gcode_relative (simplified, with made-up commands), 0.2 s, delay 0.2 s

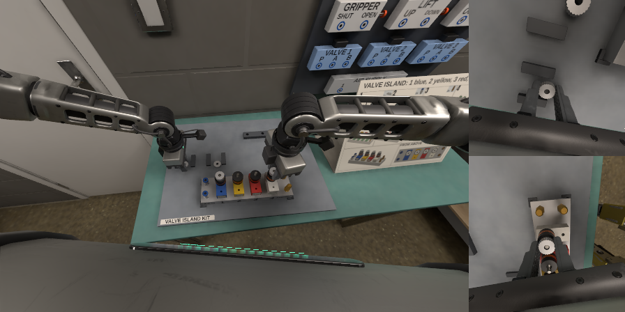R 323 -95 930, 0 0 -100, -96 -30 0, 24. L 372 200 847, 0 0 -100, -99 -15 0, 24. Base. Head 4 57. Camera 110 5 1330, 54 4 -84, 7 -100 0

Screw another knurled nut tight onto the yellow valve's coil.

T1 G91 G1 X0.0 Y0.1 Z0.9 A0.0 B0.0 C0.0 S39.4
T2 G91 G1 X0.1 Y-1.0 Z15.5 A0.0 B0.0 C0.5 S1.3
